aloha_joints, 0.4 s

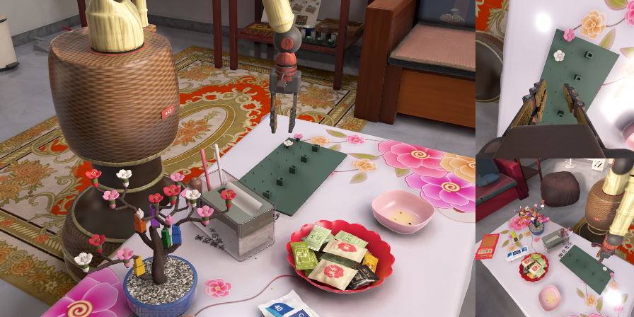R joints -22 29 44 88 -1 20 -86, 505 192 129, -1 -1 -100, 95 32 -1, 39. Torso joints 68. Base. Camera 1082 -1112 855, -42 75 -51, 87 49 -1
[-0.385, 0.510, 0.761, 1.530, -0.014, 0.351, -1.500, 0.29, 0.068, 0.000, 0.000, 0.000]

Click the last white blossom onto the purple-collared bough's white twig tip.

[-0.501, 0.646, 0.756, 1.415, 0.008, 0.330, -1.394, 0.29, 0.068, 0.000, 0.000, 0.000]
